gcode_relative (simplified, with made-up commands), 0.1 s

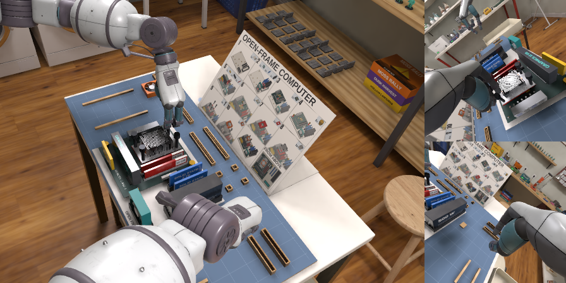R 750 -429 182, 0 0 -100, 95 32 0, 8, tips 21 38 153, 23 79 155, 8 55 93. L 777 21 104, 0 0 -100, -5 100 0, 0, tips 11 -51 150, 34 -72 155, 9 -66 152. Camera 501 -738 926, 33 58 -75, 91 -41 8

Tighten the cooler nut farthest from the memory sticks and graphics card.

T1 G91 G1 X0.0 Y0.1 Z0.0 A0.0 B0.0 C0.0 S8.4
T2 G91 G1 X-1.1 Y0.5 Z0.5 A0.3 B0.1 C0.0 S0.0
T2 M100 (thumb) -5.0 9.0 2.5
T2 M100 (index) 0.7 -6.6 2.1
T2 M100 (middle) 0.4 -4.1 2.0
